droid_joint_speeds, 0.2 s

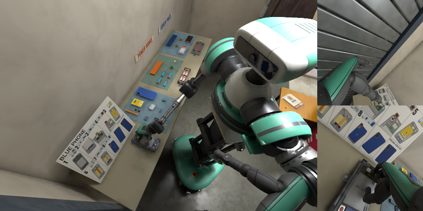R joints 24 9 -47 85 -9 -88 79, 474 -61 31, -5 5 -100, 83 -56 -7, 21, tips 17 22 106, 17 72 108, 6 44 74, -10 40 66, -21 39 60. L joints 82 111 -23 132 96 -68 109, 336 321 685, 73 -55 -40, -62 -79 -3, 96, tips 15 12 123, 21 -106 124, 4 -106 125, -13 -107 122, -28 -104 102. Torso joints 428. Base. Camera 431 341 1000, -8 -55 -83, -98 17 -2

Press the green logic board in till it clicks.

[-0.22, 0.24, -0.06, 0.48, -0.24, 0.10, 0.17, 0.89, -0.002, 0.021, 0.003, 0.001, -0.009, 0.001, 0.000, 0.000, 0.000, 0.000, 0.000, 0.000, 0.000, 0.000, 0.000, -0.05, -0.04, 0.02, -0.01, -0.05, -0.01, 0.02, 0.00, 0.000, 0.000, 0.000, 0.000, 0.000, 0.000, 0.000, 0.000, 0.000, 0.000, 0.000, 0.000, 0.000, 0.000, 0.000, 0.001, 0.002, 0.001, 0.00]
